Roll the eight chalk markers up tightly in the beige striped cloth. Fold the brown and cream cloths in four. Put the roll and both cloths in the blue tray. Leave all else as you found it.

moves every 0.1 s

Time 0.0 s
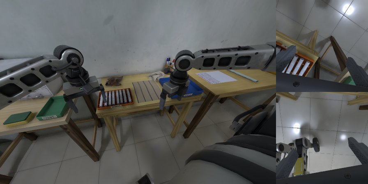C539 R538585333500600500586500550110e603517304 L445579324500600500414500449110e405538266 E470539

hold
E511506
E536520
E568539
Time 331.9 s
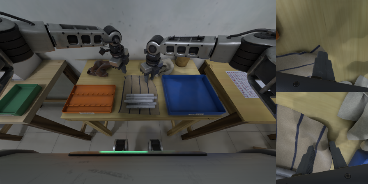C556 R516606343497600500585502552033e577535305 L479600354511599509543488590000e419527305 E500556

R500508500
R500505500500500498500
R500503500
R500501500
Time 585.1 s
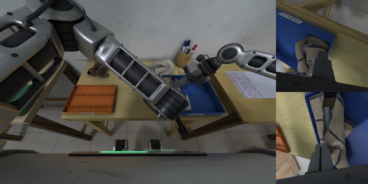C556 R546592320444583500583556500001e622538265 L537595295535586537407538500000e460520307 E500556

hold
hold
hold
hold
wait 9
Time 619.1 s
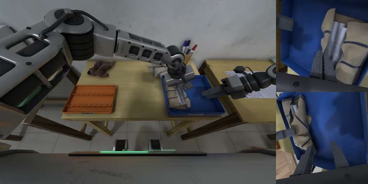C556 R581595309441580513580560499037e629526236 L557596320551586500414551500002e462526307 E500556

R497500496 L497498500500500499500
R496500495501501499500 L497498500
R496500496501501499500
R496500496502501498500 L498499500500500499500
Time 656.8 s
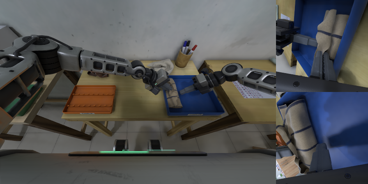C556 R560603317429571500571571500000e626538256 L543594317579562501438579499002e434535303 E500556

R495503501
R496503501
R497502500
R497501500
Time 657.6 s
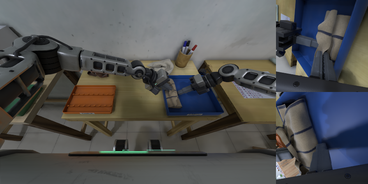C556 R558604318429571500571571500000e625539257 L543594317579562501438579499002e434535303 E500556

hold
hold
hold
hold
L499500500500500500515
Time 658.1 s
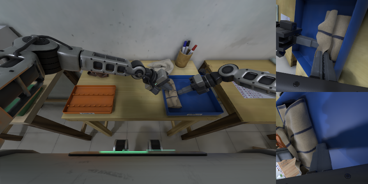C556 R558604318429571500571571500000e625539257 L543594317579562501438579499005e434535303 E500556

L499499500500500500512
L498498500
L498498500
L497497500
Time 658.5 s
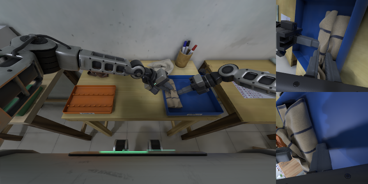C556 R558604318429571500571571500000e625539257 L543593317579562501438579500014e433535303 E500556

L496496500
L494495500
L493494499
L493493498
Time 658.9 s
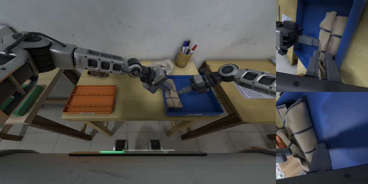C556 R558604318429571500571571500000e625539257 L540591316579562501438579499014e431533302 E500556

L493493498e494491500
L493493497500500502500
L493492496500500504500
L493491493500500505500
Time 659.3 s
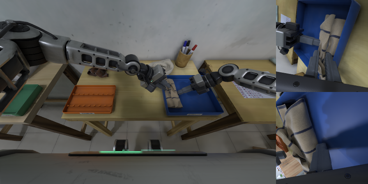C556 R558604318429571500571571500000e625539257 L537588315577564501436577499014e429527302 E500556

L493492492500500504500
L495494495
L498498499500500501500
hold
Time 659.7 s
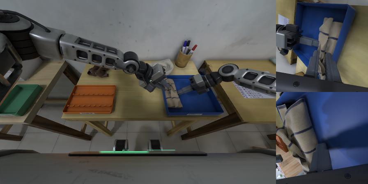C556 R558604318429571500571571500000e625539257 L535585313574567501433575499014e428523302 E500556

R499501500
L502500499500500501486
L513501496500500506500
L525501494500500512500
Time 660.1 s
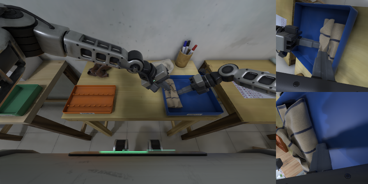C556 R558604318430571500571570500000e625539257 L539585312570571501429570499000e432521303 E500556

L530502493500500516500
L527503493500500516500
L522504495500500516500
L519504496500500515500
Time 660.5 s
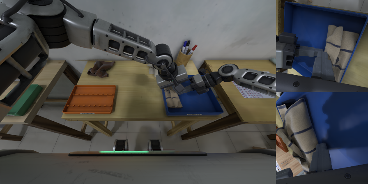C556 R557604318429571500571571500000e625539257 L550587310551586501414551499000e452515304 E500556

L517506496500500512500
L515509496500500508500
L511511497500500507500
L507511498500500506500
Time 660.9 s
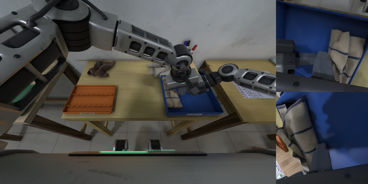C556 R557604318429571500571571500000e625539257 L556591308540592500408540499000e465516302 E500556

L504509499500500504500
L501508500
L500507501501500501500
L500507500e503500499
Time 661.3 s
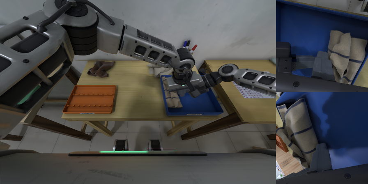C556 R557604318429571500571571500000e625539257 L556594308537593501407537499000e469517301 E500556

L500506500500500501500e503500499
L499505500e503499499
Le500501500
hold
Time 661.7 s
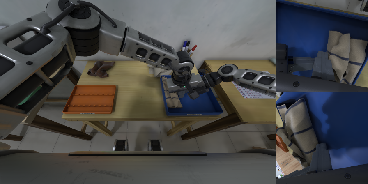C556 R557604318429571500571571500000e625539257 L556596308536593500407536499000e470518301 E500556

hold
hold
L498500500500500501500
L497500500500500502500
L496500501500500502500
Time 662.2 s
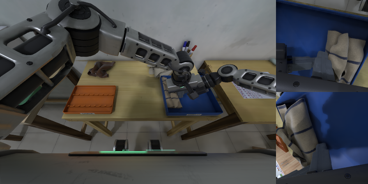C556 R557605318429571500571571500000e625539257 L555597308535594501406535499000e470518301 E500556

L496500501500500502500
L496500500500500502500
L497500500
L496500500500500502500
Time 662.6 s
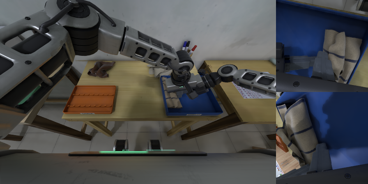C556 R557605318429571500571571500000e625539257 L554596308533595501405533499000e469518301 E500556

L496500500
L496500500500500502500
L496500500
L497500500500500501500
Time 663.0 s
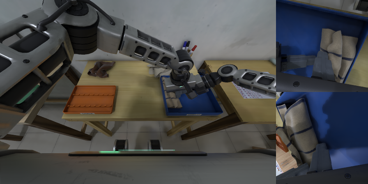C556 R557605318429571500571571500000e625539257 L552596308530595501405530499000e469517301 E500556

L497499500500500501500
L496499500500500502500
L496499500
L496500500500500502500
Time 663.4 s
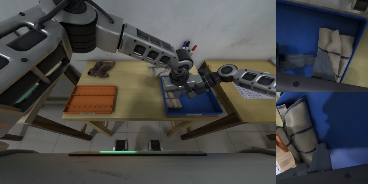C556 R557605318429571500571571500000e625539257 L550596308528596501404528499000e468516301 E500556

L496500501
L497500500500500501500
L497500500500500501500
L496500500
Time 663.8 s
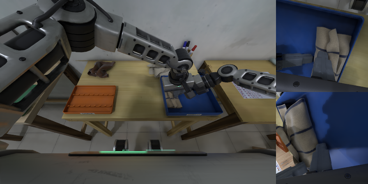C556 R557605318429571500571571500000e625539257 L549596308527596501404527499000e468515301 E500556

L496500500500500501500
L496500500500500501500
L496500500500500502500
L496500500
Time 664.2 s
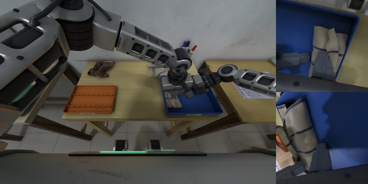C556 R557605318429571500571571500000e625539257 L547596308525597501403525499000e467515301 E500556

L496500500
L495500501500500501500
L495500501
L496500500
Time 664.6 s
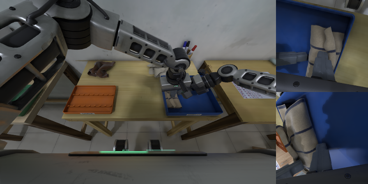C556 R557605318429571500571571500000e625539257 L545596308524597501403524499000e466514302 E500556

L497500500500500501500
L498500500
hold
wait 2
L498500500
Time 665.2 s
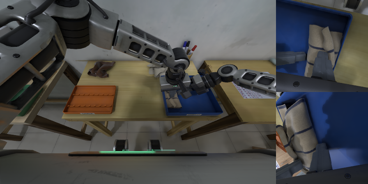C556 R557605318429571500571571500000e625539257 L544596308523597501403523499000e466514302 E500556

L496500500
L495501500500500501500
L496501500
L496500500
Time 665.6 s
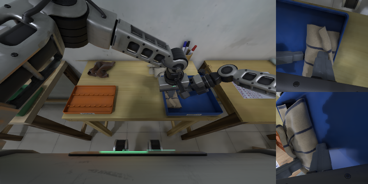C556 R557605318429571500571571500000e625539257 L543596308522598501402522499000e465513302 E500556

L496500501
L496501500500500501500
L496501500
L496500500
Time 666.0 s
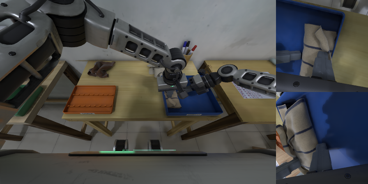C556 R557605318429571500571571500000e625539257 L541596308521598501402521499000e464513302 E500556

L495500501
L496501500
L496501500
L496500500
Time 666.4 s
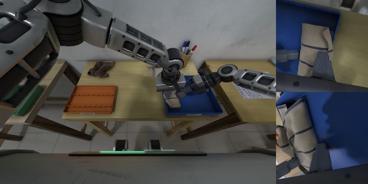C556 R557605318429571500571571500000e625539257 L539596308521598501402521499000e462513302 E500556

L496500500
L496501500
L496501500
L496500500
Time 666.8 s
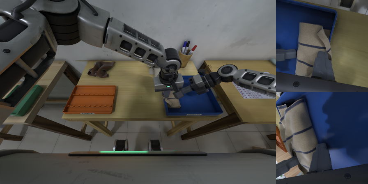C556 R557605318429571500571571500000e625539257 L537596308521598501402521499000e461512303 E500556

L496499500
L496498500499500498500
L496495500499500495500
L496491499500500493500
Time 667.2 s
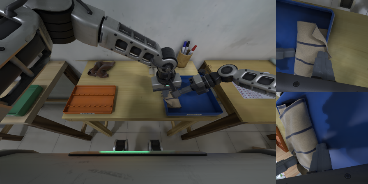C556 R557605318429571500571571500000e625539257 L536595308524597500403524499000e457512303 E500556

L496488498500500494500e485490500
L497486497500500494500
L497487496500500493500
L496488495500500491500
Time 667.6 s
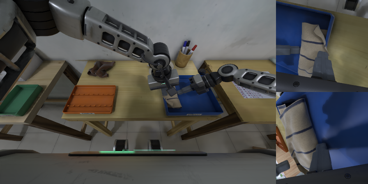C556 R557604318429571500571571500000e625539257 L534589307534594501406534499000e450507303 E500556

L495490493500500490500
L495490491500500489500
L496491490500500489500
L497494493500500493500
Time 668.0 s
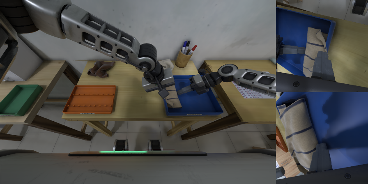C556 R557604318429571500571571500000e625539257 L532585303548588501412548499000e440506303 E500556

hold
hold
hold
hold
L515503497499500504500
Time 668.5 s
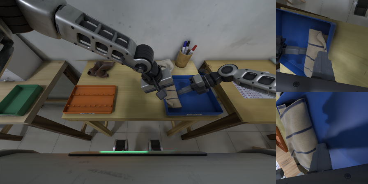C556 R557604318429571500571571500000e625539257 L532584302550587501413550499000e439506303 E500556

L528506494500500509500
L532508492500500511500
L527508493500500511500
L522508495500500511500
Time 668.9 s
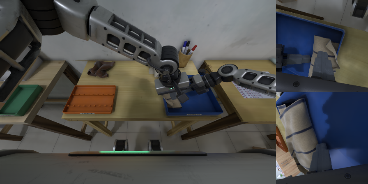C556 R557604318429571500571571500000e625539257 L543588300537593500407537499000e457507302 E500556

L517508496500500511500
L512509497500500508500
L508509497500500505500
L505509498501500505500
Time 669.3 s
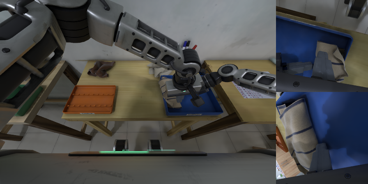C556 R557604318429571500571571500000e625539257 L549591298526597500403526499000e469510300 E500556

L504509499501500504500
L502509500500500502500
L501509500
L500508500
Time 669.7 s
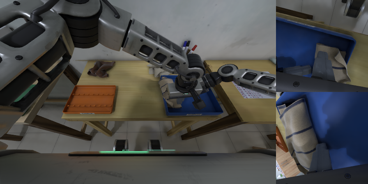C556 R557604318429571500571571500000e625539257 L550595298521598500402521499000e473512299 E500556

L500507500
L500505500
hold
hold
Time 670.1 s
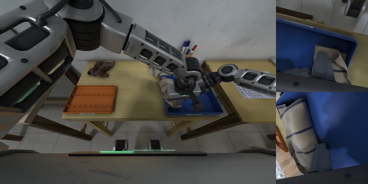C556 R557604318429571500571571500000e625539257 L550597298521598500402521499000e473513299 E500556

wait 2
L498500500500500501500
L496500500
L495500500
L495500500
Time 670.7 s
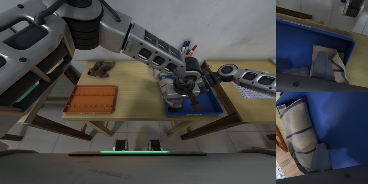C556 R557604318429571500571571500000e625539257 L549597298521598500402521499000e472513299 E500556

L495500500500500501500
L496500500
L496500500
L495500500
